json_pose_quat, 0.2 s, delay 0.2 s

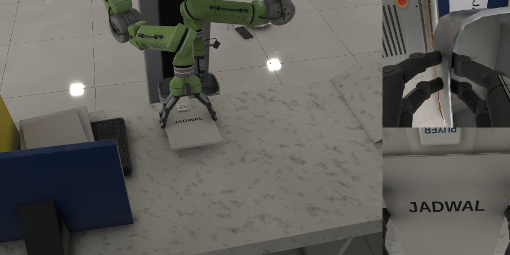R 423 -49 793, 33 0 -94, 0 100 0, 126, tips 18 -80 142, 18 81 142, -18 81 142, -18 -80 143. L 164 33 731, 35 -2 -93, 93 -7 35, 0, tips 18 3 145, 18 -11 144, -18 -9 145, -18 4 145. Camera 1248 -201 1663, -67 13 -73, 19 98 0
{"right": {"position": [0.423, -0.049, 0.793], "rotation": [0.168, -0.001, 0.986, 0.000], "gripper": 0.126, "thumb": [0.018, -0.080, 0.142], "index": [0.018, 0.081, 0.142], "middle": [-0.018, 0.081, 0.142], "ring": [-0.018, -0.080, 0.143]}, "left": {"position": [0.164, 0.033, 0.731], "rotation": [0.131, 0.720, 0.670, 0.124], "gripper": 0.000, "thumb": [0.018, 0.003, 0.145], "index": [0.018, -0.011, 0.144], "middle": [-0.018, -0.009, 0.145], "ring": [-0.018, 0.004, 0.145]}}

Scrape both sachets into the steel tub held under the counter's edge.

{"right": {"position": [0.368, -0.049, 0.793], "rotation": [0.165, 0.000, 0.986, 0.001], "thumb": [0.018, -0.061, 0.148], "index": [0.018, 0.055, 0.150], "middle": [-0.018, 0.057, 0.149], "ring": [-0.018, -0.055, 0.149]}, "left": {"position": [0.165, 0.033, 0.733], "rotation": [0.135, 0.720, 0.669, 0.125], "thumb": [0.020, -0.024, 0.127], "index": [0.017, 0.029, 0.115], "middle": [-0.019, 0.034, 0.109], "ring": [-0.019, -0.036, 0.111]}}
